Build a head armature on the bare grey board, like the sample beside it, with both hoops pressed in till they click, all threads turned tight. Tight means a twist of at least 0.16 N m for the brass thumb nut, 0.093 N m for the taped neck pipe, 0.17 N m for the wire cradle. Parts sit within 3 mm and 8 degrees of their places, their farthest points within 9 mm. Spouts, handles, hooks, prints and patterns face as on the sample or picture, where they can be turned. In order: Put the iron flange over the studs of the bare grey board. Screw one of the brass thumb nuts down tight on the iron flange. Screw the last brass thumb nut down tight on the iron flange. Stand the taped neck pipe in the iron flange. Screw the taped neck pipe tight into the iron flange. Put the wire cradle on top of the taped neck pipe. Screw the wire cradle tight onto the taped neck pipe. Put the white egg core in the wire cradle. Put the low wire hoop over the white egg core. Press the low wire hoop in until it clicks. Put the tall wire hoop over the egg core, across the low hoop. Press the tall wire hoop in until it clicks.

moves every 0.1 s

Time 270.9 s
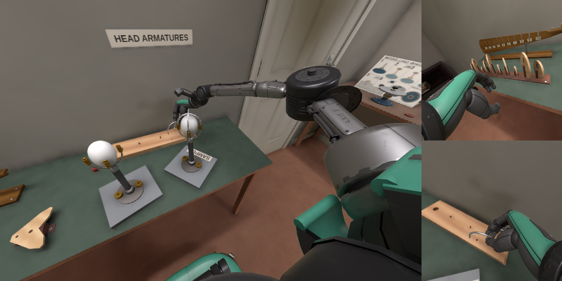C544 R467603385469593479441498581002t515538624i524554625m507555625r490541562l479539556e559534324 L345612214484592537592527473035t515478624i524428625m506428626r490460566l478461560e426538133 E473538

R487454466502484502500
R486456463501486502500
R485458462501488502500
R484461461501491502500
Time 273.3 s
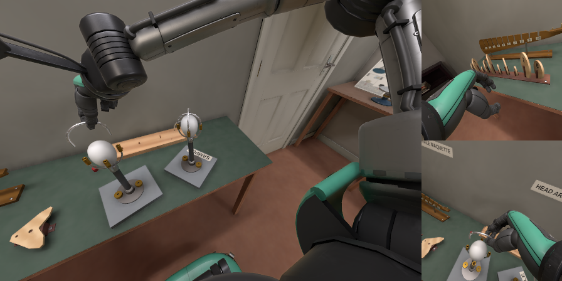C544 R435554315460592494444482581002t515538624i524554625m507555625r490541562l479539556e551492310 L345612214484592537592527473035t515478624i524428625m506428626r490460566l478461560e426538133 E473538

hold
R500500500
R499503501497499498500
R499510502492498494500
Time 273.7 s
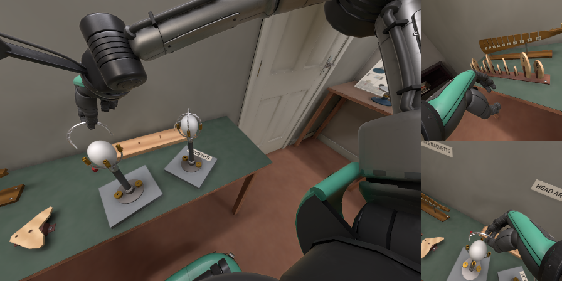C544 R435554315461592492444483581002t515538624i524555626m507555625r490541562l479539556e550492310 L345612214484592537592527473035t515478624i524428625m506428626r490460566l478461560e426538133 E473538

R499515502491497493500
R499518501494498495500
R499514500497499497500e494503502
R500508500
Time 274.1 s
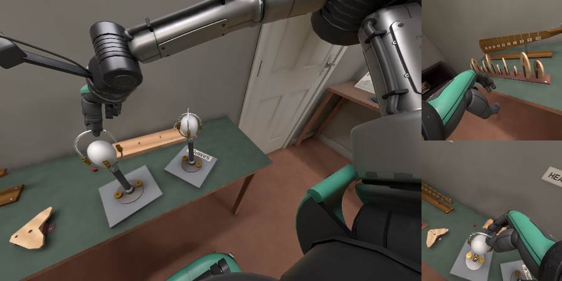C544 R435561315468593483441495581002t515538624i524555626m507555625r490541562l479539556e548495312 L345612214484592537592527473035t515478624i524428625m506428626r490460566l478461560e426538133 E473538

R500502500500500500500
R501500500
hold
hold
